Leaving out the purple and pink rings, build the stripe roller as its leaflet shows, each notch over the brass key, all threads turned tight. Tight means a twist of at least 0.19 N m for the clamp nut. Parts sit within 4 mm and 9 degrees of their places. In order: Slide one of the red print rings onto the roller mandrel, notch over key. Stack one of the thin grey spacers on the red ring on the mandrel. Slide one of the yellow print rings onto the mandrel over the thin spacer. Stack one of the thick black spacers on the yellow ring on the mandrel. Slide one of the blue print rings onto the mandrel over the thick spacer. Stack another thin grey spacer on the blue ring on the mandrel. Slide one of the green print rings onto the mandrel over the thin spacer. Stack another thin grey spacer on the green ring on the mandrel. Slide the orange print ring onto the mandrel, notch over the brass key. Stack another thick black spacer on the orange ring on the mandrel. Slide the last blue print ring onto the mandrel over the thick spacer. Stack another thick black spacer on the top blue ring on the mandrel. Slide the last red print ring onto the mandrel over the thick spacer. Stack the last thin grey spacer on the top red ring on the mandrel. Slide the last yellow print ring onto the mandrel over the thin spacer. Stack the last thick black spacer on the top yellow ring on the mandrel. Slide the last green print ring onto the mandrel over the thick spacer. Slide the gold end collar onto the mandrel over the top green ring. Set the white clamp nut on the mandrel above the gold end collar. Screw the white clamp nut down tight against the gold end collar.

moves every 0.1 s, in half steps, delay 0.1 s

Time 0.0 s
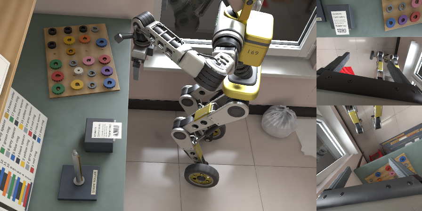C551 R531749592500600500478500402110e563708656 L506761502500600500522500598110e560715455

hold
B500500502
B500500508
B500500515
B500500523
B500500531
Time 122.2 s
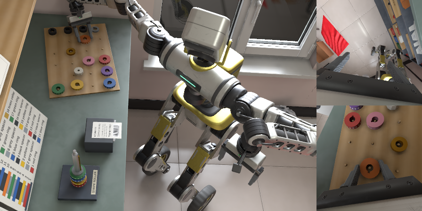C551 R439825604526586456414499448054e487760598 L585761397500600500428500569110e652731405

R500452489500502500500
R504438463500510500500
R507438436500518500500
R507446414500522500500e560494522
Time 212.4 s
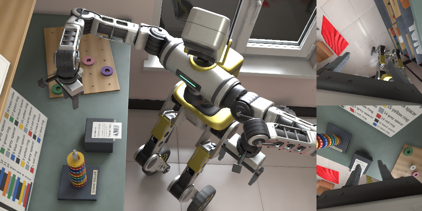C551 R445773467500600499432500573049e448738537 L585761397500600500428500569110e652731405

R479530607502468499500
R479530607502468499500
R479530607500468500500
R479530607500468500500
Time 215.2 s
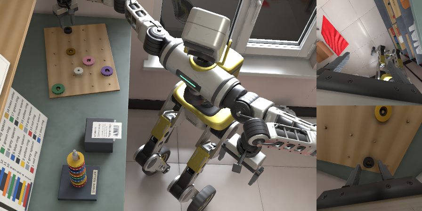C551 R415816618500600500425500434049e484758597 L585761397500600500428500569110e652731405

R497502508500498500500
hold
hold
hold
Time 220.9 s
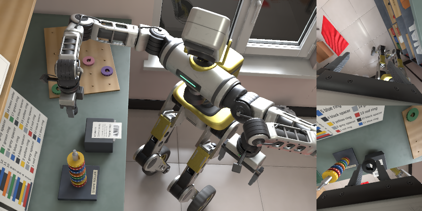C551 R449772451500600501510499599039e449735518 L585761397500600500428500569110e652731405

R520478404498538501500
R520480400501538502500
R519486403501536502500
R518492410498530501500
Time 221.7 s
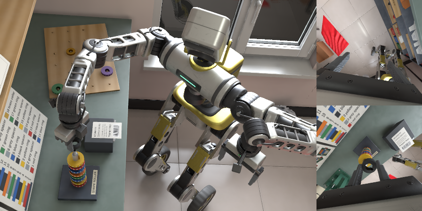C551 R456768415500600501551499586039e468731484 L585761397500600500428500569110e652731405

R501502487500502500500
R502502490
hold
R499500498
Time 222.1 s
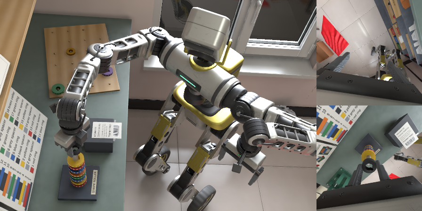C551 R457769413500600501552499585039e470731481 L585761397500600500428500569110e652731405

hold
hold
R498514501498502501500
R496528502
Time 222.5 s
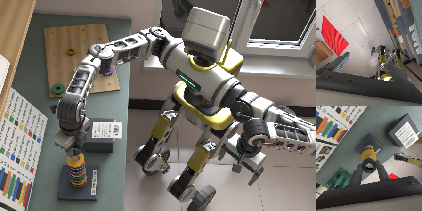C551 R457769412500600501552500585039e469732481 L585761397500600500428500569110e652731405

R496532502
R498526501
R500526500
R500524500
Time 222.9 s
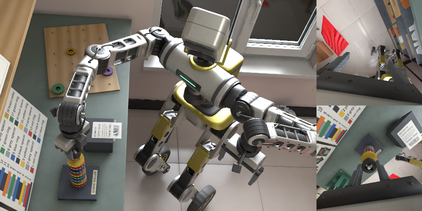C551 R456775413500600500553500585039e467734483 L585761397500600500428500569110e652731405

R500520500
R500514500
R500508500
hold
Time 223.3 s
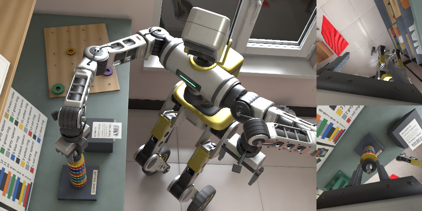C551 R456779413500600500553500585039e466736483 L585761397500600500428500569110e652731405

hold
R500508500
R500514500
R500512500
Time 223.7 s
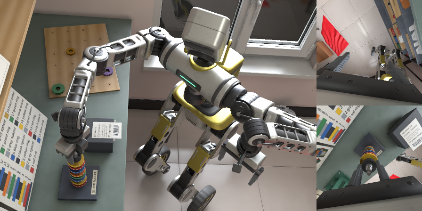C551 R456780413500600500553500585039e466737483 L585761397500600500428500569110e652731405

R500508500500500500510
hold
hold
hold
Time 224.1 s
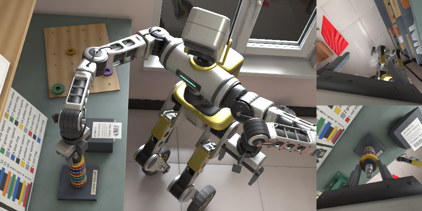C551 R456782413500600500553500585049e465738484 L585761397500600500428500569110e652731405

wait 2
R500474500
R500448500500500500516
R501428502
R499426507500498500500
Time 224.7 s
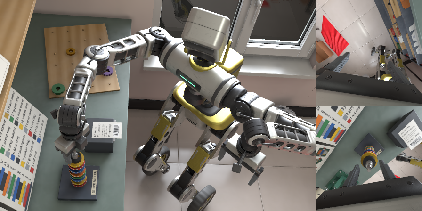C551 R456775413500600500553500585065e467735483 L585761397500600500428500569110e652731405

R492440523500488500500
R484460544500478500500
R476482567500470500500
R473500579500464500500
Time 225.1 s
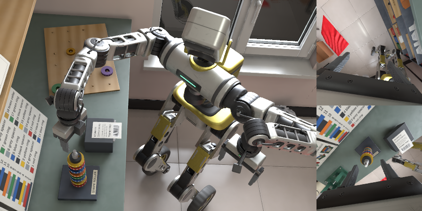C551 R453763421499600500541501591065e463729490 L585761397500600500428500569110e652731405

R471520589502460499500
R470534591502460499500e448518596
R469546594502462499500
R469550594499464498500
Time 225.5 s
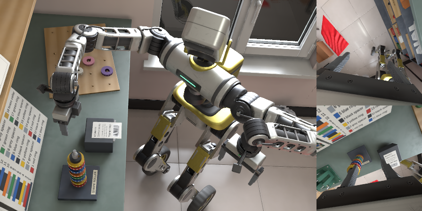C551 R447770441499600500513500599065e452733510 L585761397500600500428500569110e652731405

R469554594500466500500
R469554594502466499500
R469554594502464499500
R469552594500464500500
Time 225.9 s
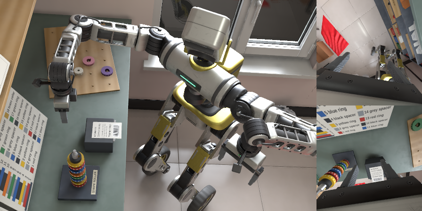C551 R440781461500600500487500599065e447740531 L585761397500600500428500569110e652731405

R469552594500464500500
R469552594502464499500
R470554593502466499500
R470554591500466500500
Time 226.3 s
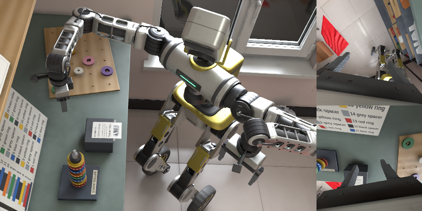C551 R434791478500600500464500593065e448746546 L585761397500600500428500569110e652731405

R468554592500464500500
R469552594500464500500
R469552594500464500500
R469552594500464500500
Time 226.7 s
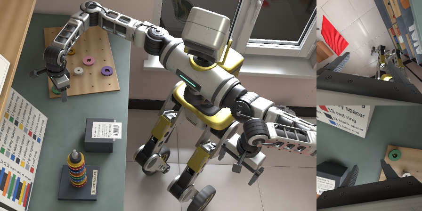C551 R427802498500600500442500581065e453751564 L585761397500600500428500569110e652731405

R471550589500466500500
R474546581501470502500
R477538564501474502500
R482528549502480499500
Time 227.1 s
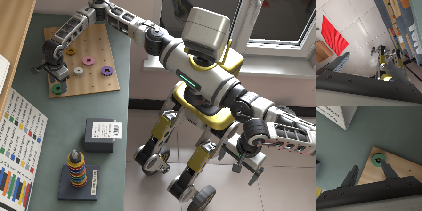C551 R421813516500600500424500565065e460753576 L585761397500600500428500569110e652731405

R488518533502488499500
R492512521500492500500
R495508513
R499504507500498500500
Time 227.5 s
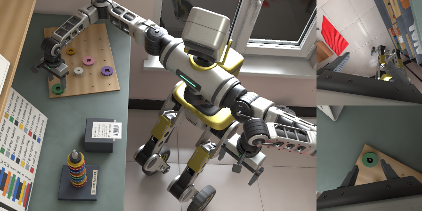C551 R419817523500600500418500558065e463753579 L585761397500600500428500569110e652731405

hold
R500500500
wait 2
R499516498500498500500
R498532496
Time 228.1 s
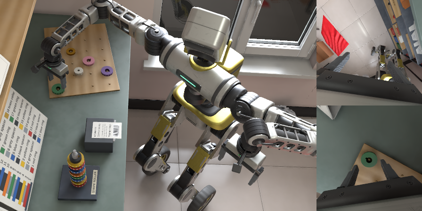C551 R419817524500600500418500558065e463753580 L585761397500600500428500569110e652731405

R498540496
R500536500
R500528500
R500518500
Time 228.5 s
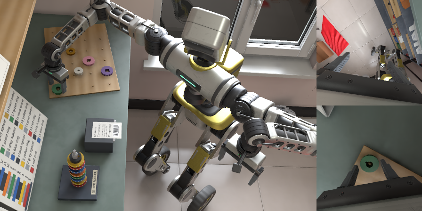C551 R418824523500600500418500557065e462754578 L585761397500600500428500569110e652731405

hold
R500502500
R500500500499500503460
R500500500499500503460
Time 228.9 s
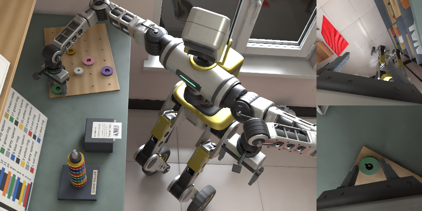C551 R418827523500600500418500557065e462754578 L585761397500600500428500569110e652731405

R500500500500500500460
R500500500502500499490
R500500500500500500490
R500500500500500500490
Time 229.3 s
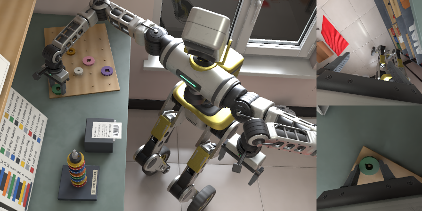C551 R418827523500600500418500557054e462754578 L585761397500600500428500569110e652731405

hold
hold
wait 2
R501476497
R503452492500496500500
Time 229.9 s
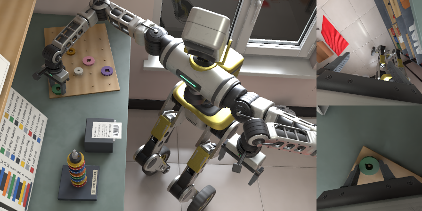C551 R418827523500600500418500557054e462754578 L585761397500600500428500569110e652731405

R510432472500488500500
R518428446500478500500
R524432424500470500500
R529442416500464500500e467490453 Le500502500
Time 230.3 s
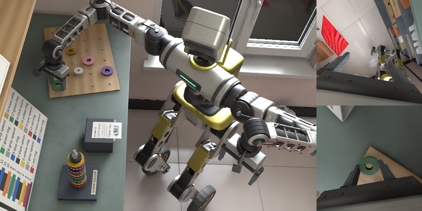C551 R420814517499600500413499550054e461753577 L585761397500600500428500569110e652731405

R531450410500462500500
R531452410500462500500
R531454410499464498500
R530454409499464498500
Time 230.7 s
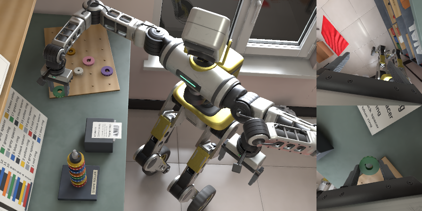C551 R427803499499600500403499524054e454751566 L585761397500600500428500569110e652731405

R530454409500462500500
R530454409500462500500
R531454410500464500500
R529452411500464500500e489470418
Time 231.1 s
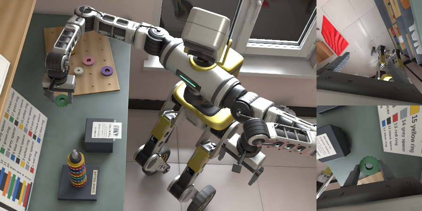C551 R434793479500600500400500497054e448747549 L585761397500600500428500569110e652731405

R530452409500462500500
R530454409500462500500
R530456409500464500500
R529454411498464501500
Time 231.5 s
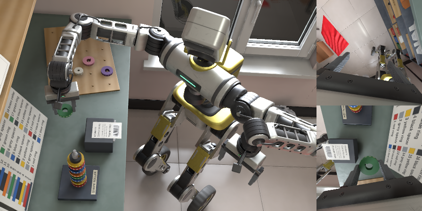C551 R440783460500600500405500470054e447741530 L585761397500600500428500569110e652731405

R531452410498462501500
R531454410500462500500
R531458406500464500500
R531462406498466501500
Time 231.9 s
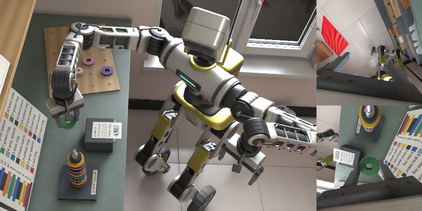C551 R447773441500600500417500445054e451736510 L585761397500600500428500569110e652731405

R531472410498468501500
R526482419498474501500
R520494435500482500500
R514504452500488500500
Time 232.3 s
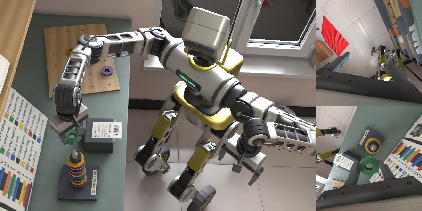C551 R454766420500600500433500426054e464732487 L585761397500600500428500569110e652731405

R510506467
R506504478498496501500
R505502487
R503502492
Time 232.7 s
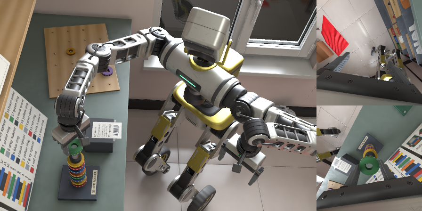C551 R456767414500600500436500423054e469732482 L585761397500600500428500569110e652731405

hold
hold
hold
R497516499
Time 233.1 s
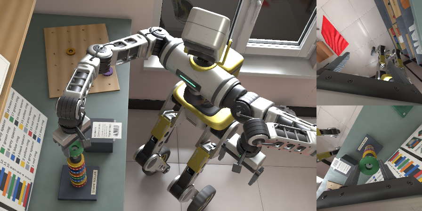C551 R456767413500600500437500423054e469732481 L585761397500600500428500569110e652731405

R497532499
R498536501502500499500
R498530501
R498526501
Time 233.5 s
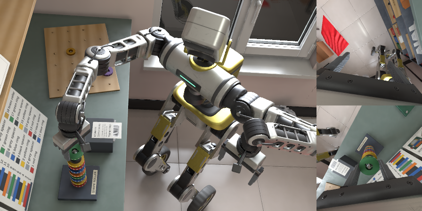C551 R456774413500600500437500423054e468735482 L585761397500600500428500569110e652731405

R500522500
R500518500
R500516500500500500511
hold
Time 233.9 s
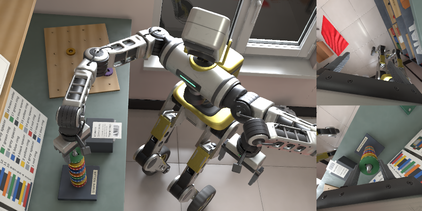C551 R456778413500600500437500423060e467737482 L585761397500600500428500569110e652731405

hold
hold
R500474500
R500450500500500500488
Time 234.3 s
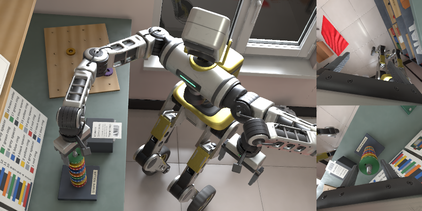C551 R456778413500600500437500423065e466737483 L585761397500600500428500569110e652731405

R501436506
R497438519
R489452550501502502500
R484474579e443480585
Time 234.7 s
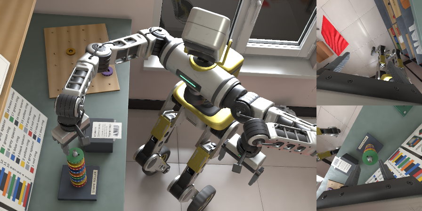C551 R455765415500600500437500423053e468732482 L585761397500600500428500569110e652731405

R481498597500502500500e435486606
R480516605499504498500e438500614
R480528606
R482534606
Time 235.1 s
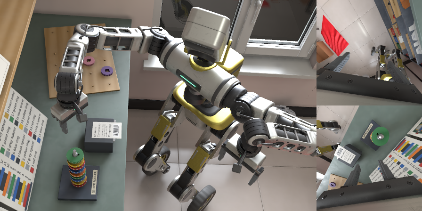C551 R451765436499600500435499424053e456729503 L585761397500600500428500569110e652731405

R481536604502502499500
R481536602
R481536602502502499500
R481536604500502500500
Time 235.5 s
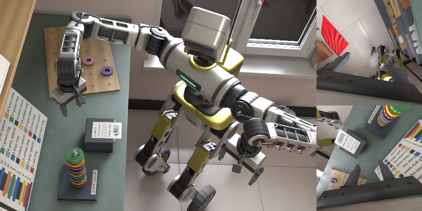C551 R447773458499600500434499425053e448734526 L585761397500600500428500569110e652731405

R481536604500504500500
R479536603
R479536603502502499500
R481536602
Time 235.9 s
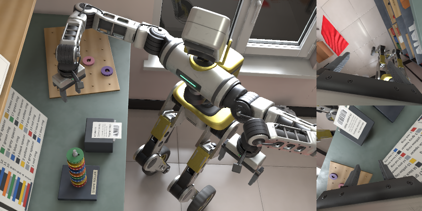C551 R442781483499600500432499426053e450743553 L585761397500600500428500569110e652731405

R481536602502502499500
R481536602
R481536602500502500500
R481534602500502500500
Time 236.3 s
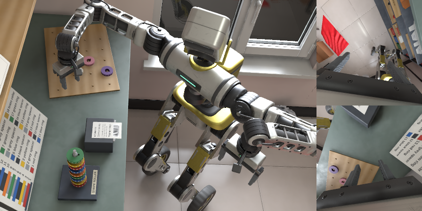C551 R438789505499600500431499427053e458749573 L585761397500600500428500569110e652731405

R481534602
R481536602502504499500
R481536602
R481534602e561518550
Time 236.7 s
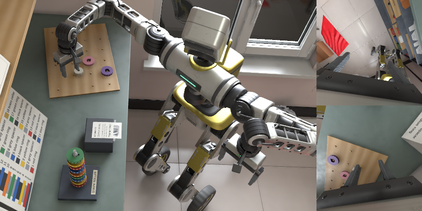C551 R434796524500600500430500429053e468752584 L585761397500600500428500569110e652731405

R481534602500502500500e562520547
R480536600e559518540
R481536602501502502500
R481536602
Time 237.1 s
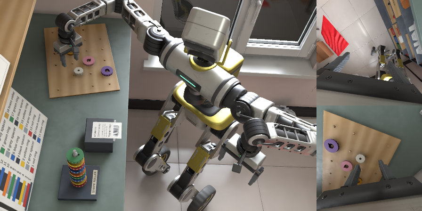C551 R430803545500600499429500429053e481756595 L585761397500600500428500569110e652731405

R481536602502504499500
R480534600e532508514
R482532595
R483530586501502502500
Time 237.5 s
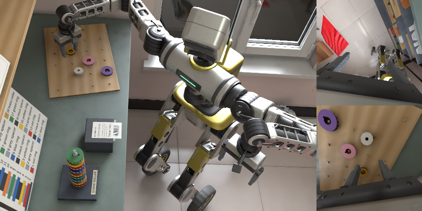C551 R426811567500600500428500431053e490757599 L585761397500600500428500569110e652731405

R486524569
R492518551
R493512534
R494508522
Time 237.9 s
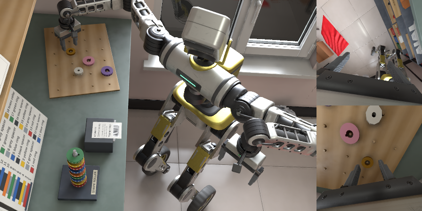C551 R423816581500600500427500431053e493757601 L585761397500600500428500569110e652731405

R497504512
R499502507
hold
hold
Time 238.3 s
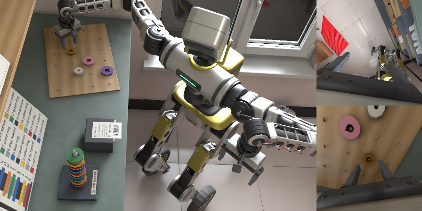C551 R423817583500600500427500431053e493757601 L585761397500600500428500569110e652731405

R500500500
hold
R500502500
R502516499e500506500
R503532497499502498500e502512499
R503540497
R501538497
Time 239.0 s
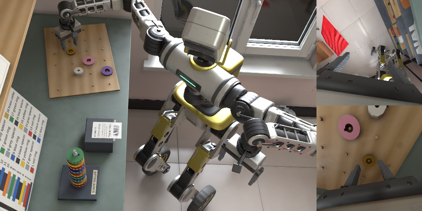C551 R423820583500600500427500432053e493759601 L585761397500600500428500569110e652731405

R502528499
R500518500
hold
hold
